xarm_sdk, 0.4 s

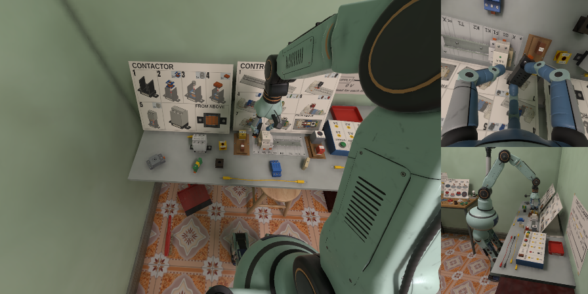R 457 67 135, 0 1 -100, 30 95 0, 39, tips 0 -26 145, 26 13 146, -24 12 146. Base. Camera 39 213 673, 51 2 -86, 4 -100 0
arm.set_servo_cartesian([457.3, 67.0, 134.9, 179.7, -0.3, 162.5])
arm.set_gripper_position(234)
arm.move_thumb(0.0, -26.4, 145.2)
arm.move_index(26.2, 13.1, 145.9)
arm.move_middle(-24.3, 12.1, 146.2)
base.move(0.0, 0.0, 0.0)

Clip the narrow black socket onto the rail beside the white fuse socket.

arm.set_servo_cartesian([464.7, -28.7, 94.5, 180.2, -0.2, 177.8])
arm.set_gripper_position(148)
arm.move_thumb(0.0, -26.8, 145.3)
arm.move_index(21.4, 12.3, 144.6)
arm.move_middle(-19.4, 11.4, 144.8)
